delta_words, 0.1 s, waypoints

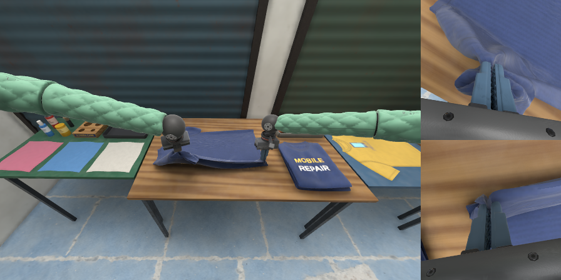R 293 624 552, 1 99 -17, -100 -1 -8, 4. L -159 509 505, -13 92 38, 94 -1 33, 3. Base. Head 0 41. Camera 1513, 0 67 75, 100 0 0

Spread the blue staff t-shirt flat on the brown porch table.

R right 3 down 1 near 20 tipaway 7 close 4 L right 4 down 5 near 42 tipaway 1 cw 4 tipleft 1 close 3 B499500500 E500500
